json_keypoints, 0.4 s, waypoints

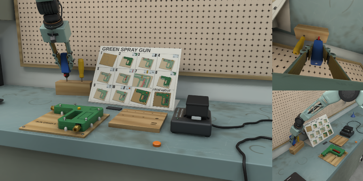R 1119 316 163, 49 9 -87, -17 98 0, 41. Camera -65 -394 349, 94 25 -24, 26 -97 1
{"arm": {"points": [1059.5, 305.3, 266.7, 1124.0, 285.6, 162.8, 1113.3, 346.0, 162.8]}}

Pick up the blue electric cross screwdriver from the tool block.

{"arm": {"points": [1059.7, 305.3, 289.8, 1123.2, 290.4, 185.8, 1114.2, 341.1, 185.8]}}
